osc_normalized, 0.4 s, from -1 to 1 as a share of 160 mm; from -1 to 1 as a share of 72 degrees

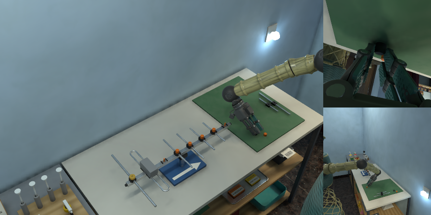R 612 -386 841, -76 -4 -64, 5 -100 0, 21. Base. Camera 51 966 2231, 50 -55 -67, -74 -67 0

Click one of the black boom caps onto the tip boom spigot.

[0.033, 0.020, 0.160, 0.012, -0.007, 0.003, 1.00, 0.000, 0.000, 0.000]
